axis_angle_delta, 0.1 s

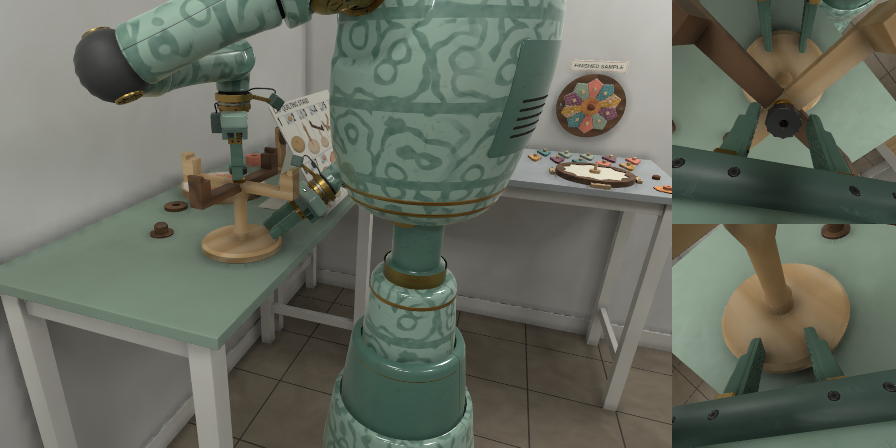R 297 111 35, 41 72 -56, 87 -49 0, 44. L 331 169 172, 0 0 -100, -76 65 0, 50. Base. Camera -398 754 434, 58 -72 -38, -77 -63 2

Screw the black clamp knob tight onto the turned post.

right position: 0.0 -0.1 -0.4; rotation: -0.92 0.35 -0.17 0.7
left position: 0.0 0.0 0.1; rotation: -0.01 0.03 -1.00 0.5; gripper: 1.0
base: 0.0 0.0 0.0
